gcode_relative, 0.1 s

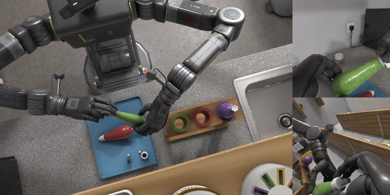R 454 -6 1177, 45 68 -57, 7 61 79, 21, tips 12 28 124, 25 64 125, 6 65 125, -10 43 56, -22 41 51. L 499 68 1111, -3 -65 -76, -92 32 -23, 30, tips 9 -27 122, 20 -73 125, 4 -71 126, -12 -65 121, -28 -69 109. Base. Camera 563 91 1913, -17 4 -99, 26 97 -1

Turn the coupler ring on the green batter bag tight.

T1 G91 G1 X0.0 Y0.0 Z0.0 A2.4 B3.6 C-2.9 S6.3
T2 G91 G1 X0.4 Y-0.4 Z-0.2 A0.0 B0.0 C0.0 S15.1
